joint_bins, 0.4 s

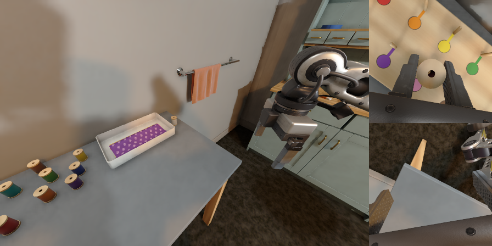R joints 83 70 -63 127 -80 107 -19, 330 -275 162, 0 0 -100, -97 23 0, 108. L joints 103 124 -101 107 -120 71 50, 218 676 76, 22 45 -87, 90 -44 0, 32. Torso joints 334. Base. Camera 126 -12 422, 79 -11 -60, -14 -99 0

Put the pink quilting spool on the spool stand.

128 128 128 128 128 128 128 250 127 128 122 127 125 122 131 66 128 128 128 128
